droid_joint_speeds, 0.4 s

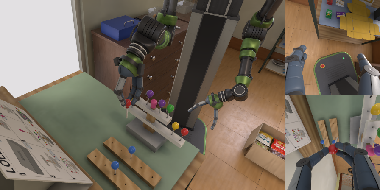R joints -1 7 112 -17 -64 -149, 616 -233 1025, 33 6 -94, -85 45 -27, 15, tips 0 -16 144, 12 15 146, -12 15 147. L joints 0 -30 85 65 -67 23, 255 83 705, 44 -33 -83, -38 -91 16, 126, tips 0 75 145, 12 -74 147, -12 -74 147. Torso joints 710. Base. Camera 1063 -89 1455, -74 -16 -65, -29 95 10

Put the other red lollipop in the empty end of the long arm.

[0.32, -0.49, 0.66, 0.35, -0.09, -0.37, 1.00, 0.000, 0.000, 0.000, 0.000, 0.000, 0.000, 0.000, 0.000, 0.000, 0.00, 0.00, 0.00, 0.00, 0.00, 0.00, 0.00, 0.000, 0.000, 0.000, 0.000, 0.000, 0.000, 0.000, 0.000, 0.000, 0.000, 0.000, 0.000, 0.000]
